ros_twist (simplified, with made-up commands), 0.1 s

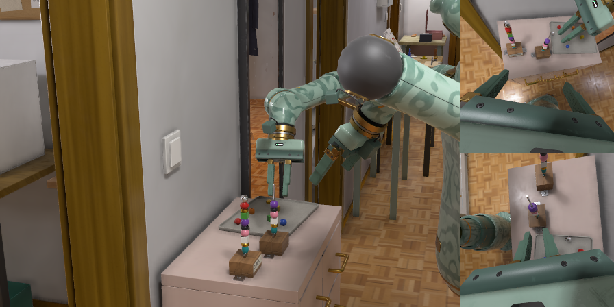R 502 -125 121, 2 47 -88, 100 -3 0, 23. L 374 40 223, 48 -30 -83, -53 -85 0, 110. Camera 362 1358 617, 16 -95 -26, -99 -16 -2

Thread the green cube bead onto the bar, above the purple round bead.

right_twist: {linear: {x: 0.035, y: -0.137, z: -0.060}, angular: {x: 0.02, y: -0.01, z: 0.66}}
right_gripper: {position: 0.023}
left_twist: {linear: {x: 0.000, y: 0.000, z: 0.000}, angular: {x: 0.00, y: 0.00, z: 0.00}}
left_gripper: {position: 0.110}
